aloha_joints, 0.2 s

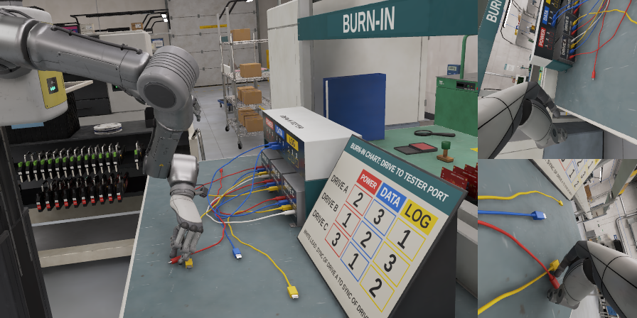R joints 71 35 -123 110 71 -89 157, 412 -264 15, -46 -21 -87, 42 -91 0, 15, tips 15 27 134, 17 69 134, 7 48 80, -11 44 71. L joints -18 88 -19 113 16 -20 22, 509 588 206, 34 46 -82, -80 59 0, 15, tips 15 -29 134, 17 -72 135, 7 -47 80, -11 -43 71. Torso joints 908. Base. Camera 458 -1206 523, 12 95 -28, 99 -15 -7
[-0.309, 1.529, -0.323, 1.967, 0.278, -0.357, 0.377, 0.14, 0.015, -0.029, 0.134, 0.017, -0.072, 0.135, 0.007, -0.047, 0.080, -0.011, -0.043, 0.071, 1.244, 0.602, -2.141, 1.927, 1.231, -1.559, 2.746, 0.14, 0.015, 0.027, 0.134, 0.017, 0.069, 0.134, 0.007, 0.048, 0.080, -0.011, 0.044, 0.071, 0.908, 0.000, 0.000, 0.000]

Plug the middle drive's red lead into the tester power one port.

[-0.308, 1.530, -0.324, 1.968, 0.279, -0.358, 0.378, 0.14, 0.015, -0.029, 0.134, 0.016, -0.073, 0.135, 0.007, -0.047, 0.080, -0.011, -0.043, 0.070, 1.242, 0.610, -2.145, 1.923, 1.225, -1.554, 2.737, 0.28, 0.014, 0.019, 0.134, 0.017, 0.085, 0.135, 0.007, 0.047, 0.079, -0.011, 0.044, 0.071, 0.908, 0.000, 0.000, 0.000]
